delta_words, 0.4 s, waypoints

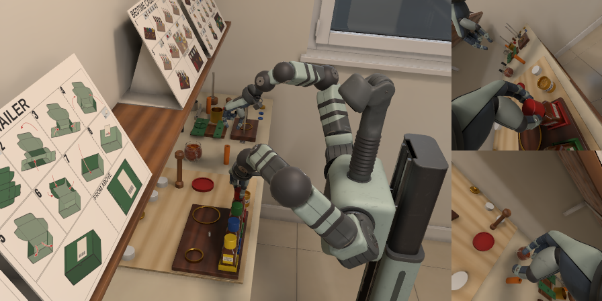R 66 746 1446, 0 100 -1, -96 0 26, 15, tips 13 20 104, 13 58 105, 5 37 62, -8 34 55. L 93 854 1205, -2 100 0, 20 0 -98, 27, tips 13 -18 104, 20 -58 105, 5 -58 105, -9 -35 47. Base. Camera 977, 3 51 86, 100 -6 0

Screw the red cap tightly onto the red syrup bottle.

R right 0 open 1t500500500i500500500m500500500r500500500 L right 1 down 3 cw 48 close 15t501483496i499507498m500508497r500500501 B500500500
